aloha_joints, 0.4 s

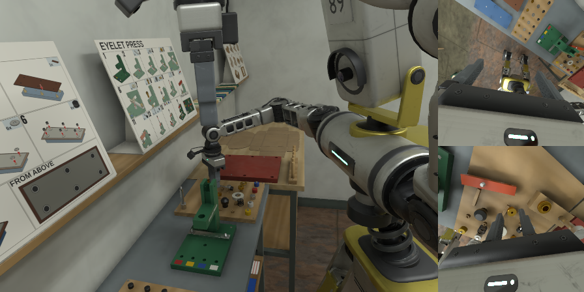R joints 66 82 -76 98 86 -80 -10, 390 -451 905, 2 1 -100, 44 -90 0, 33. L joints 161 18 -131 70 -27 108 -143, 376 147 1347, 0 0 -100, 0 -100 0, 110. Torso joints 427. Base. Camera 369 530 1429, -1 -94 -35, -100 4 -8
[2.811, 0.316, -2.287, 1.222, -0.479, 1.890, -2.500, 1.00, 1.150, 1.430, -1.321, 1.713, 1.498, -1.389, -0.173, 0.30, 0.427, 0.000, 0.000, 0.000]

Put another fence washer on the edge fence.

[2.811, 0.315, -2.287, 1.222, -0.480, 1.890, -2.500, 1.00, 1.064, 1.597, -1.354, 1.646, 1.565, -1.277, -0.834, 0.30, 0.427, 0.000, 0.000, 0.000]
